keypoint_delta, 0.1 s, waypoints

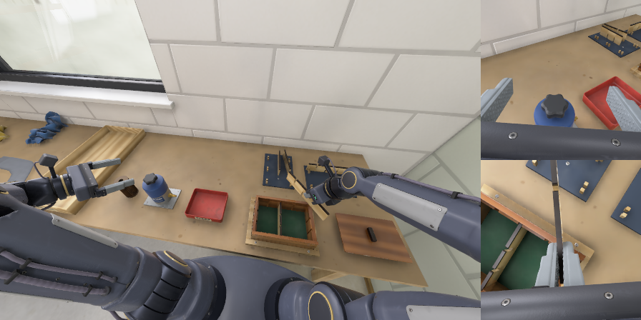R 254 523 309, -19 90 38, 89 -1 46, 5. L -392 419 334, 65 36 66, 70 3 -71, 110. Base. Camera 672, 0 74 68, 100 0 0

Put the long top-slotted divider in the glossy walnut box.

R484499478476500470457501478 L500500500500500500500500500 B500500500
